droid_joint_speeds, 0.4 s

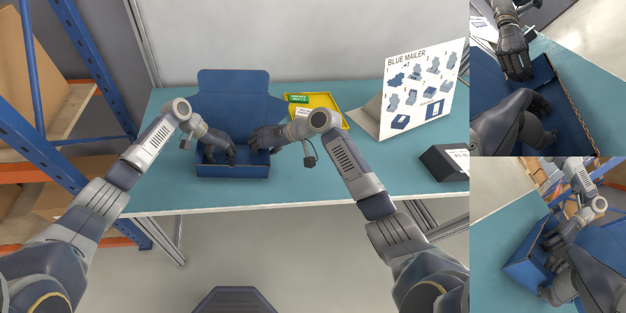R joints 34 46 -54 77 71 -72 -74, 560 -97 961, 32 9 -94, 3 99 11, 34, tips 18 23 123, 21 70 124, 4 74 124, -13 77 122, -28 79 109. L joints 17 55 -52 53 75 -79 -65, 555 50 917, -5 -1 -100, -7 100 -1, 36, tips 15 -21 124, 21 -73 125, 4 -71 125, -13 -73 121, -27 -74 109. Torso joints 654. Base. Head 0 52. Camera 103 -2 1509, 62 0 -78, 0 -100 0

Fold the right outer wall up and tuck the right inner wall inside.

[0.21, -0.26, -0.12, 0.21, -0.16, 0.37, -0.38, 0.80, -0.001, -0.012, 0.004, 0.001, 0.009, 0.004, 0.000, 0.003, 0.000, 0.000, 0.000, 0.000, 0.000, 0.000, 0.000, 0.00, 0.00, 0.00, 0.01, 0.00, 0.00, 0.00, 0.53, 0.000, 0.000, 0.000, 0.000, 0.000, 0.000, 0.002, -0.004, 0.000, 0.000, 0.000, 0.000, 0.000, 0.000, 0.000, 0.000, 0.000, 0.000, 0.000, 0.00, 0.00]
